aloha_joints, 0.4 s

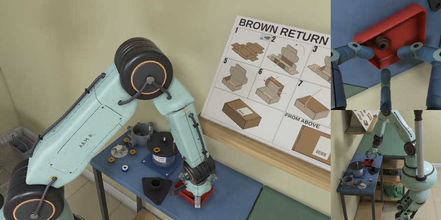R joints 36 32 123 78 22 -141, 404 -213 46, 37 11 -92, 78 50 37, 42, tips 0 -29 132, 25 14 133, -25 14 132. Torso joints 291. Base. Camera -158 -442 834, 66 46 -59, 59 -81 4
[0.625, 0.562, 2.145, 1.369, 0.385, -2.465, 0.29, 0.000, -0.029, 0.132, 0.025, 0.014, 0.133, -0.025, 0.014, 0.132, 0.291, 0.000, 0.000, 0.000]

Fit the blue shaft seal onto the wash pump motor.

[0.626, 0.520, 2.188, 1.379, 0.400, -2.518, 0.30, 0.000, -0.030, 0.133, 0.025, 0.014, 0.133, -0.025, 0.014, 0.132, 0.291, 0.000, 0.000, 0.000]
